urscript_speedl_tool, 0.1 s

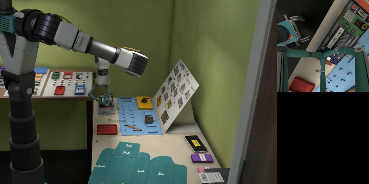R -163 849 1738, 1 100 0, 99 -1 15, 0, tips 0 -5 168, 5 3 169, -5 3 168. Base. Camera 1677, 2 39 92, 100 -4 0

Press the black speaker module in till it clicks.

speedl(in_tool([0.000, 0.000, 0.000, 0.00, 0.00, 0.00]), a=5)
rq_move(231)
set_thumb([0.000, 0.108, -0.080])
set_index([-0.121, -0.072, -0.111])
set_middle([0.122, -0.072, -0.103])
set_base([0.000, 0.000, 0.00])
